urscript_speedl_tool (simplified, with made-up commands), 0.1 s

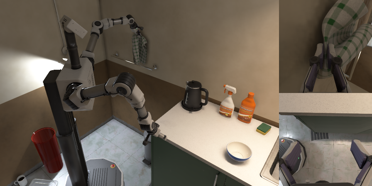R 93 1001 1061, 35 82 45, 79 0 -62, 96. L -22 670 2120, 37 83 42, -55 56 -62, 7. Camera 1128, -2 53 85, 100 3 0

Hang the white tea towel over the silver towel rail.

right: speedl(in_tool([0.001, 0.000, 0.001, 0.00, 0.00, 0.00]), a=5)
right: rq_move(0)
left: speedl(in_tool([-0.054, 0.082, 0.125, -0.19, -0.02, 0.00]), a=5)
left: rq_move(238)
